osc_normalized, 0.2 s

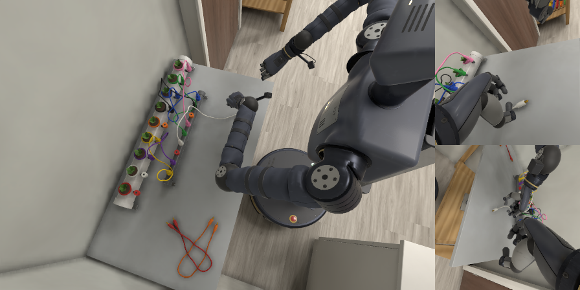R 383 -282 141, 40 -15 -90, 34 94 0, 11, tips 18 28 106, 18 66 108, 6 43 74, -10 40 66, -21 39 60. L 446 -106 66, 0 1 -100, -78 63 1, 11, tips 18 -29 106, 18 -66 108, 6 -44 74, -10 -41 66, -21 -39 59. Base. Camera 249 414 1106, 19 -28 -94, -90 -43 -5

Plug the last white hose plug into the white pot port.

[0.000, 0.000, 0.000, 0.000, 0.000, 0.000, 0.76, 0.000, 0.000, 0.000, 0.000, 0.000, 0.000, 0.000, 0.000, 0.000, 0.000, 0.000, 0.000, 0.000, 0.000, 0.000, -0.001, -0.006, -0.053, -0.007, 0.003, 0.008, 0.78, 0.000, 0.000, 0.000, 0.000, 0.000, 0.000, 0.000, 0.000, 0.000, 0.000, 0.000, 0.000, 0.000, 0.000, 0.000, 0.000, 0.000, 0.000]
